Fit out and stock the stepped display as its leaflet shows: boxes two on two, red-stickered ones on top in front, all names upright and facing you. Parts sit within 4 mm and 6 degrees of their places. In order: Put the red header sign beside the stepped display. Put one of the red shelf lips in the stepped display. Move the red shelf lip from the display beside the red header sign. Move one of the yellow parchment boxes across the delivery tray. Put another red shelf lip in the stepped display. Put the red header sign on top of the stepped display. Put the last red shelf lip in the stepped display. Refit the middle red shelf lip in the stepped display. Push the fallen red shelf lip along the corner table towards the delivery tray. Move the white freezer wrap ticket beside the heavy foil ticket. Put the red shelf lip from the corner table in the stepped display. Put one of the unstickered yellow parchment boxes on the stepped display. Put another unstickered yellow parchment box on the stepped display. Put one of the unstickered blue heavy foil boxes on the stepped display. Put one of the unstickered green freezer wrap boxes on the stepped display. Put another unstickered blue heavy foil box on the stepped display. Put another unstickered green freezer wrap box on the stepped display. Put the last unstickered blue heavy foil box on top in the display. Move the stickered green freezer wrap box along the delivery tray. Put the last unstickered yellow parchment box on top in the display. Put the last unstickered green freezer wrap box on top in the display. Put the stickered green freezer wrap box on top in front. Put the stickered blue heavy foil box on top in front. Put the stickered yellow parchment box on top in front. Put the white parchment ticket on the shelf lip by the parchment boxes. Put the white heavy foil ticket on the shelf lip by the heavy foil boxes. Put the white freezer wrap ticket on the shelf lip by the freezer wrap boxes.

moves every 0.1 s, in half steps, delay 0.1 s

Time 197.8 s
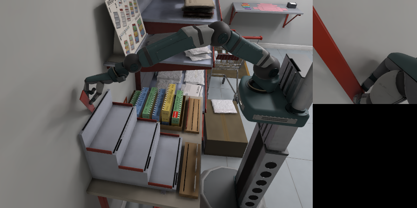C538 R429634423462584462407467518000t515537625i517552626m506544568e560580460

R504500520504500499500
R505500517
R504500511502500500500
R501500506
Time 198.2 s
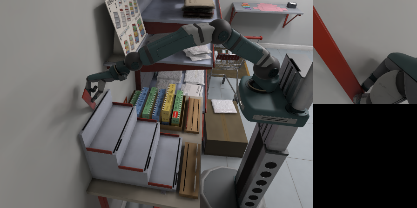C538 R430634426462585463407467518000t515537625i517552626m506544568e560578461

hold
hold
hold
hold
